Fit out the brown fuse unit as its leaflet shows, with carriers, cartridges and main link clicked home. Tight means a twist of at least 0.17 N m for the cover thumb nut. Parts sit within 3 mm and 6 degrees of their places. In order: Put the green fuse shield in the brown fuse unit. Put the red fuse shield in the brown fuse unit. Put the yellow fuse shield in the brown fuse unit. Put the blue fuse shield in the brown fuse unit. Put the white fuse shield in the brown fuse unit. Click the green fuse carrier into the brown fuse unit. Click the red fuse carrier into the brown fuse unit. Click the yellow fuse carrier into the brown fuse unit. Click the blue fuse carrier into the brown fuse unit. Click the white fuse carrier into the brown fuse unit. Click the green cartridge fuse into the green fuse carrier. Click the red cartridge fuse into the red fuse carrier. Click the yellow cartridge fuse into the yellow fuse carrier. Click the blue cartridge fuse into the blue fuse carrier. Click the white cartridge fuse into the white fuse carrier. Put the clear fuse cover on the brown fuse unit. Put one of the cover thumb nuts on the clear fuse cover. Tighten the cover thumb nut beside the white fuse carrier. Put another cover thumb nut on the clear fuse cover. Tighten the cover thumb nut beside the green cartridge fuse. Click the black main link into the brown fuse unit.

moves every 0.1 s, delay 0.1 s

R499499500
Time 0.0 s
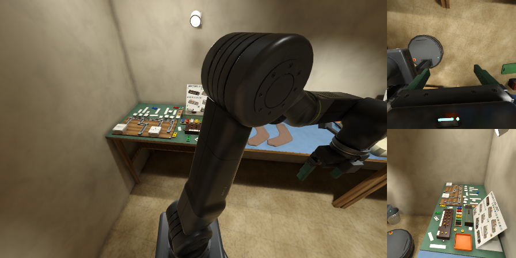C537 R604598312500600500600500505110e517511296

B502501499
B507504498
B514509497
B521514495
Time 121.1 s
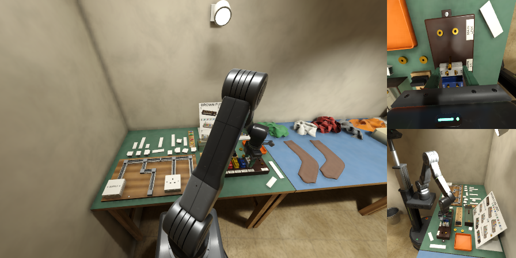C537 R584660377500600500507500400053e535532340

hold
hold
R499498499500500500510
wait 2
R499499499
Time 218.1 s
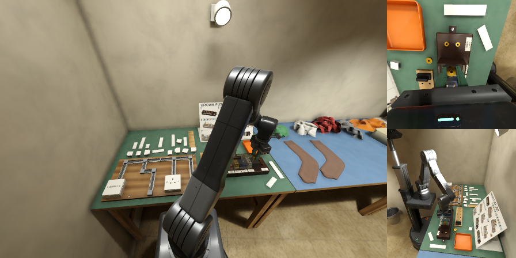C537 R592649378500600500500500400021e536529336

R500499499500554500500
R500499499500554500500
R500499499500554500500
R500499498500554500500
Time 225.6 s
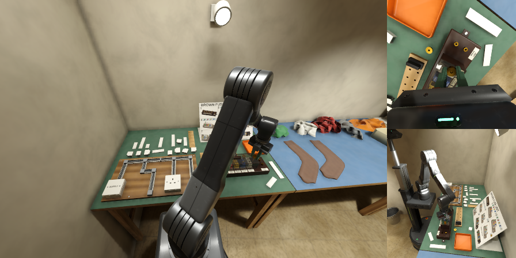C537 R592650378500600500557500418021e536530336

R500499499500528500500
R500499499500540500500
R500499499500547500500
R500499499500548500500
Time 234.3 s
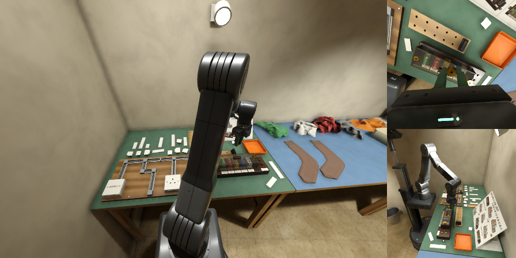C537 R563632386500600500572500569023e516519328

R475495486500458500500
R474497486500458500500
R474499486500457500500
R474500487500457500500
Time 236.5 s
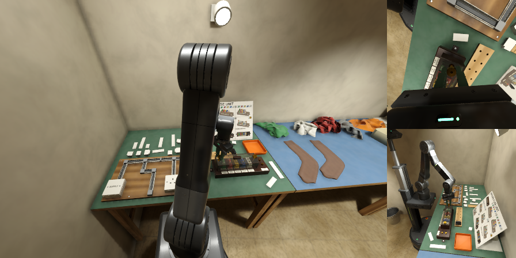C537 R538645374500600500446500584023e506516324

R499506499
R500505499
R500504499
hold
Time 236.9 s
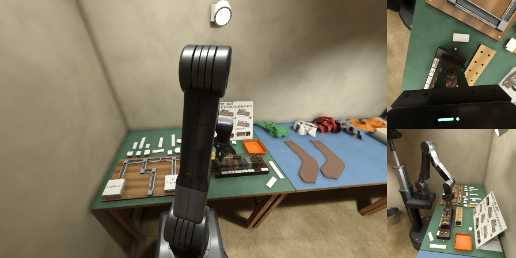C537 R538648374499600500446500584023e507517326

hold
R500499499
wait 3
R500500500500523500504
R500501500500545499500
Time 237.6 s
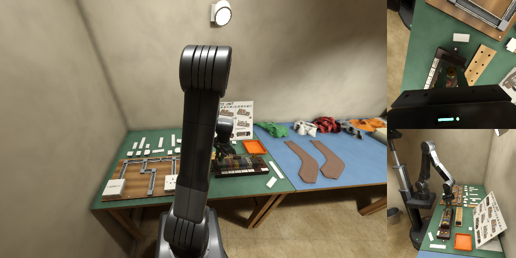C537 R538648374499600500449500586022e507517326

R500501500500554499500
R500501499500555500500
R500501499500556500500
R500501499500556500500
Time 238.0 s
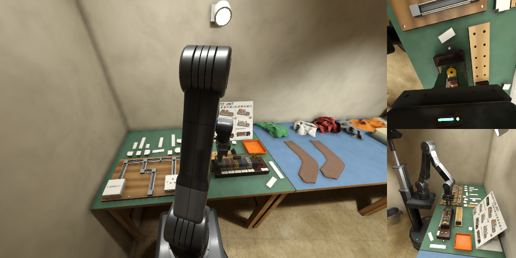C537 R538648374500600500525500597023e507517326

R500501499500555500500
R500501499500555500500
R500501499500556500500
R499501498500556500500
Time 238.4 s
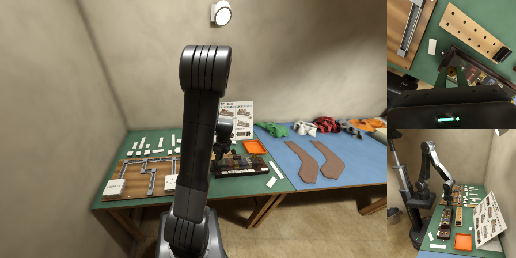C537 R538648374500600500587500548023e507517326

R499501498500555500500
R499501498500555500500
R499501498500556500500
R499501498500556500500
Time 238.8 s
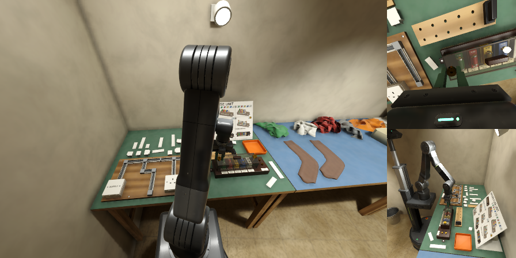C537 R538648374500600501595500470023e507517326

R499501498500555501500
R499501498500555501500
R498501499499556500500
R498501499499556500500
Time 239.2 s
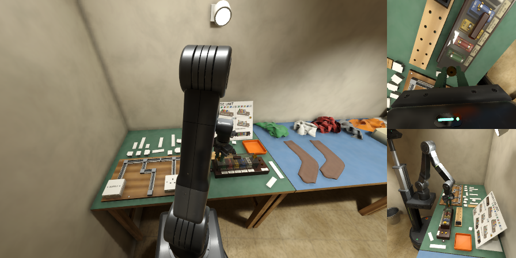C537 R538648374500600500543500410023e507517326

R498501499500555500500
R499501499501555500500
R499501499500555500500
R499501499500556500500
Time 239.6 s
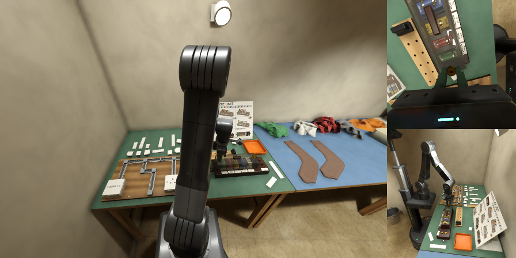C537 R538648374500600500464500407022e507517326

R499501499500555500500
R499501499500555500500
R499501499501555500500
R499501499501552500500
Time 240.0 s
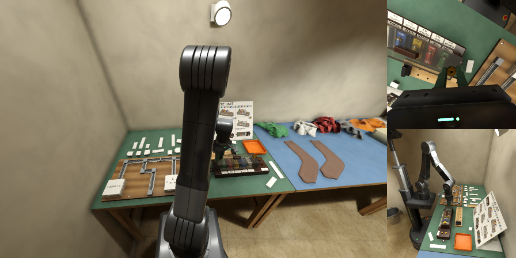C537 R538648374500600500408500462021e507517326

R499501499500533500500
R499501499500512500500
R499501499500502500500
hold
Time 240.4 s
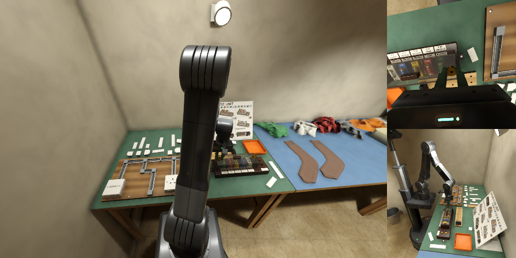C537 R538648374500600500400500501021e507517326

R499499499
hold
hold
hold
R499499499500500500500
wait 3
R499499499500499500510
R499500499500492500509
R499501499500482500500
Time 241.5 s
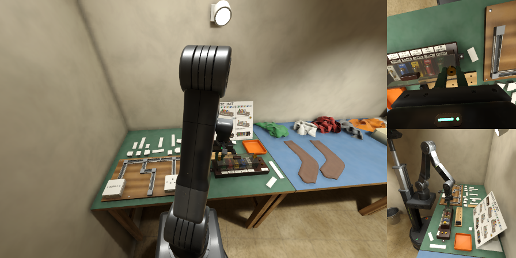C537 R538648374500600500400500499021e507517326

R499501499500467500500
R500501500500454500500
R500500500500448500500
R500499499500446500500
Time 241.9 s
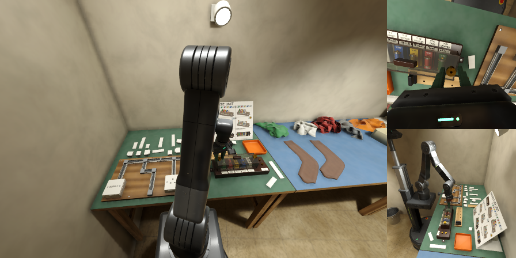C537 R538649374500600500415500448030e507517327

R499499499500446500500
R499500499500446500500
R500500499500446500500
R500499499500446500500
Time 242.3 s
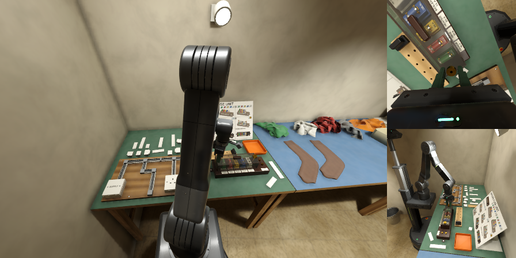C537 R538649374500600500477500403030e507517327

R500499500500446500500
R499500500500446500500
R499500499500446500500
R500499499500446500500
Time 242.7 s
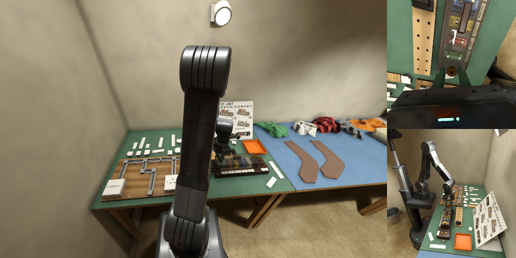C537 R538649374500600500554500416030e507517327

R500499499500446500500
R500500499500446500500
R499500499500446500500
R499500500500447500500
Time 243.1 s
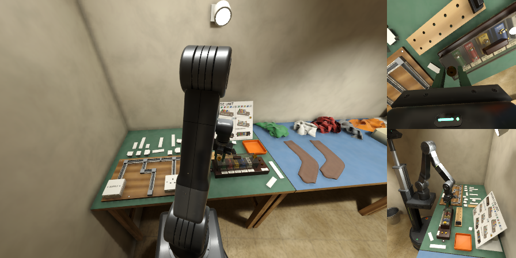C537 R538649374500600500598500480030e507517327

R499499500500447500500
R500499499500446500500
R500499499500446500500
R500500499500446500500
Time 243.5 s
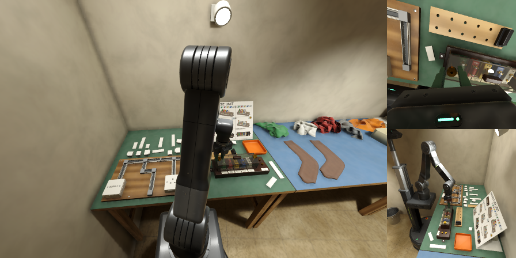C537 R538649374500600500583500555030e507517327

R499500500500446500500
R499500499501446500500
R500499499501446500500
R500499499500446500500
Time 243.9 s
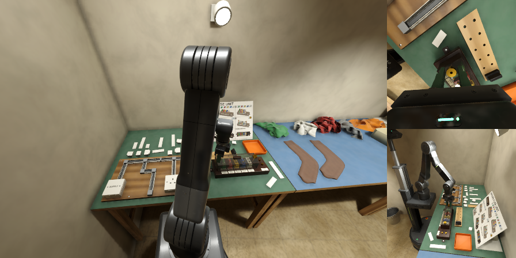C537 R538649374500600500519500598030e507517327

R500499500500446500500
R499500500500446500500
R499500499500446500500
R499500499500451500487
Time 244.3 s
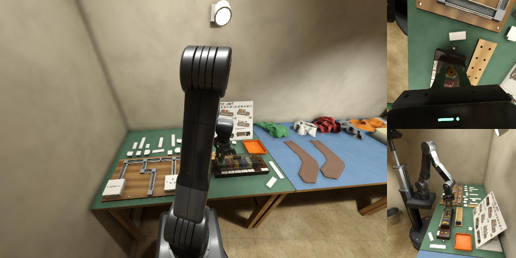C537 R538649374500600500443500582030e507517327

R500499499501476500500
R500499499501505500500
R500499499500531500500
R500500499500546500500
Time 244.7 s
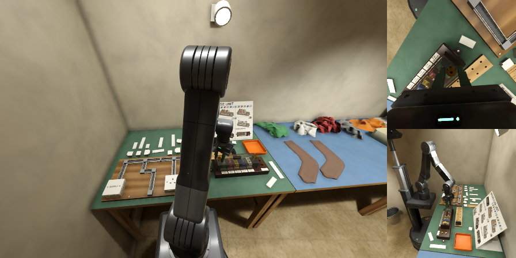C537 R538649374500600500427500569026e507517327

R500500500500553500500
R500500500500554500500
R500500500500554500494
R500500500500554500500
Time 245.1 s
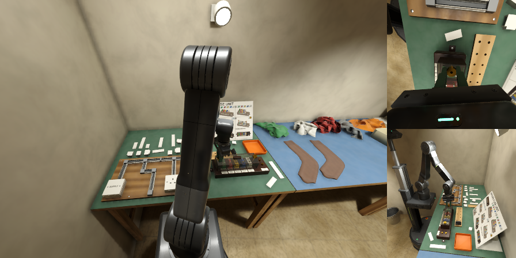C537 R538649374500600500496500600022e507517327

R500500499500554500500
R500500499500553500500
R499500499499553500500
R499500499499554500500
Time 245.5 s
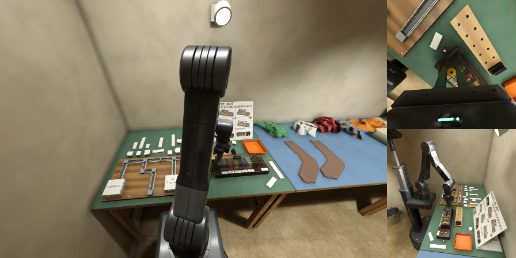C537 R538649374500600500568500574021e507517327

R499500499500554500500
R499500499500554500500
R499500499500554500500
R499500499500554500500
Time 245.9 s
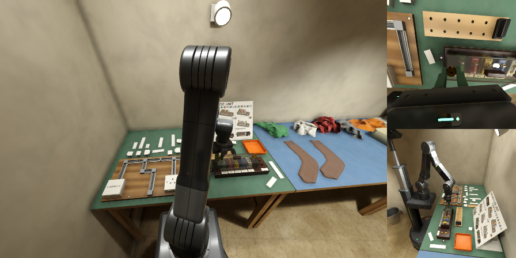C537 R538649374500600500600500503021e507517327

R499500499500554500500
R499500499500554500500
R499500499500554500500
R499500499500554500500
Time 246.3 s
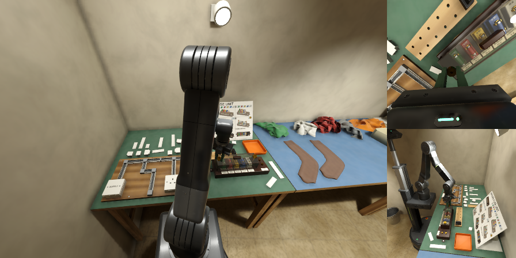C537 R538649374500600500572500431021e507517327

R499500499500554500500
R499500499500554500500
R499500499500554500500
R499500499500554500500
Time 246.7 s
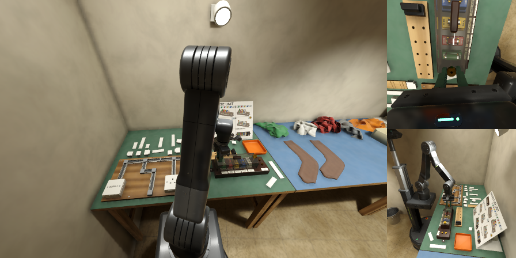C537 R538649374500600500501500400021e507517327

R499500499500554500500
R499500500500554500500
R499500500500554500500
R499500500500554500500
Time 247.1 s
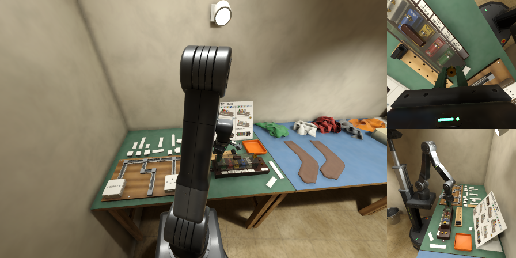C537 R538649374500600500429500429021e507517327

R499500500500554500500
R499500500500550500500
R499500500500531500500
R499500500500512499500
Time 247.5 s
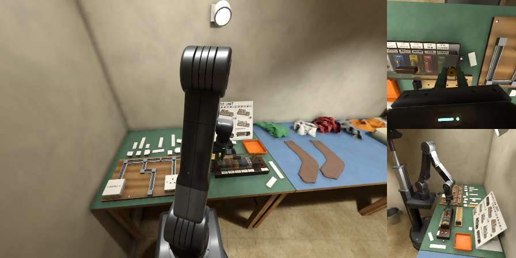C537 R538649374499600500400499495021e507517327

hold
hold
R499500500500492500510
R499500500500481500509
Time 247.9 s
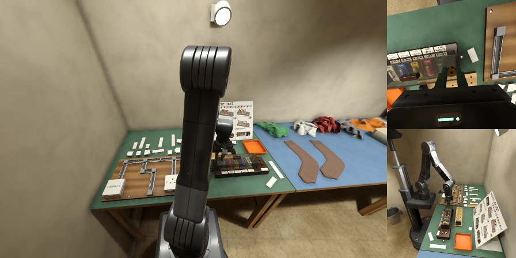C537 R538649374500600500400500499021e507517327

R499500500500466500500
R499500500500453500500
R499500500500447500500
R500499499500446500500
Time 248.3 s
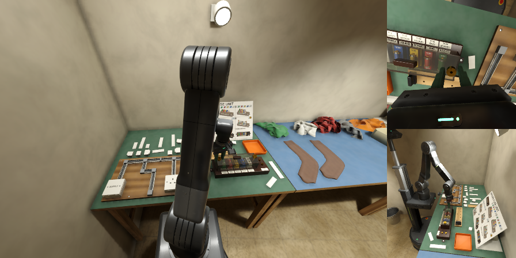C537 R538649374500600499415500447030e507517327

R500499499501446500500
R500499499500446500500
R500500499500446500500
R499500500500446500500
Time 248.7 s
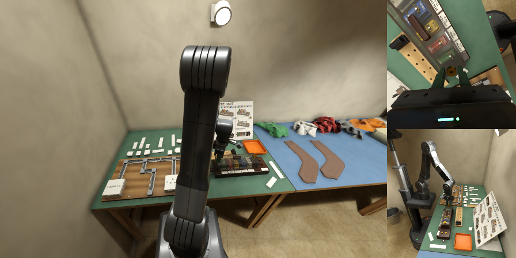C537 R538649374500600500478500402030e507517327

R499500499500446500500
R500499499500446500500
R500499499500446500500
R500499500500446500500
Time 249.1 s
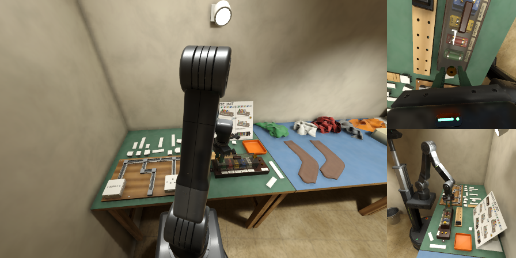C537 R538649374500600500555500416030e507517327

R499500500500446500500
R499500499500446500500
R499500499500446500500
R500499499500447500500
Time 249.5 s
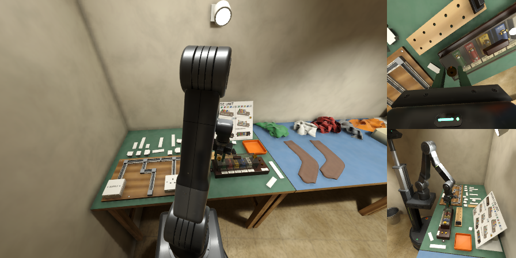C537 R538649374500600500598500481030e507517327

R500499499500447500500
R500499499500446500500
R499500500500446500500
R499500500500446500500
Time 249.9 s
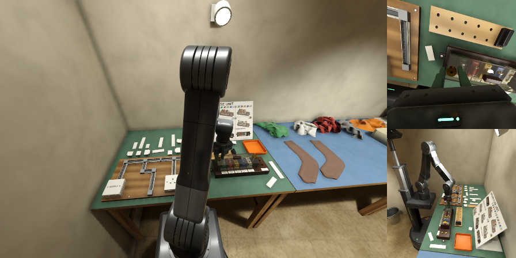C537 R538649374500600500583500556030e507517327

R500500499500446500500
R500499499500446500500
R500499499500446500500
R499499499501446500500
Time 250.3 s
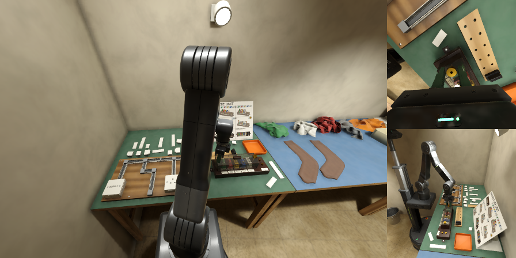C537 R538649374500600500518501598030e507517327

R499500499501446500500
R500500499500446500500
R500500500500446500500
R500499500500452500487
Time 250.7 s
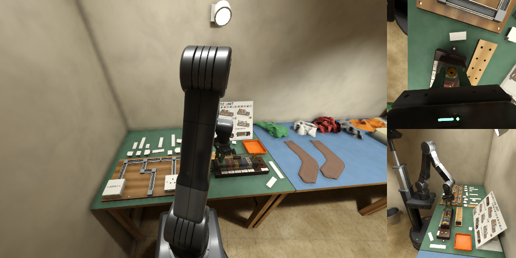C537 R538649374500600500442500581030e507517327

R499499499500476500500
R499499499500505500500
R499500499500531500500
R500500499500546500500
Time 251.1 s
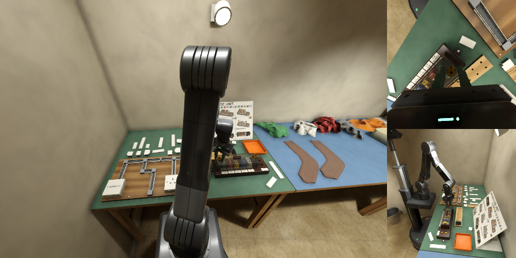C537 R538649374500600500427500568027e507517327

R500500500500553500500
R500500500500554500500
R500500500500554499493
R500500500500554499504
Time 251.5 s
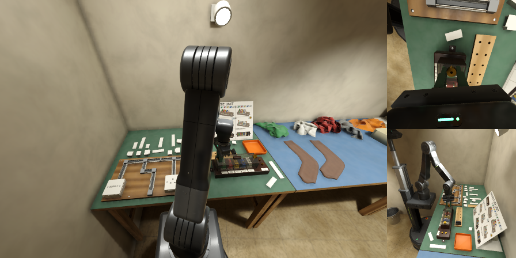C537 R538649374499600500495500600022e507517327

R500500499500554500500
R500500499500554500500
R500500499500554500500
R500500499500554500500
